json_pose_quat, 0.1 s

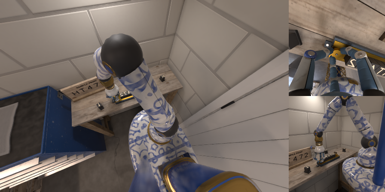R 397 205 42, -1 0 -100, -14 -99 0, 20, tips 0 -19 145, 15 9 146, -18 -4 144. Base. Camera 1 128 687, 45 -17 -88, -36 -93 0
{"arm": {"position": [0.397, 0.205, 0.042], "rotation": [0.001, 0.997, -0.071, -0.004], "gripper": 0.020, "thumb": [0.000, -0.019, 0.145], "index": [0.015, 0.009, 0.146], "middle": [-0.018, -0.004, 0.144]}, "base": [0.000, 0.000, 0.000]}

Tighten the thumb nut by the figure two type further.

{"arm": {"position": [0.397, 0.204, 0.043], "rotation": [0.001, 0.997, -0.077, -0.005], "gripper": 0.016, "thumb": [0.001, 0.008, 0.130], "index": [-0.019, -0.005, 0.122], "middle": [0.011, -0.014, 0.124]}}
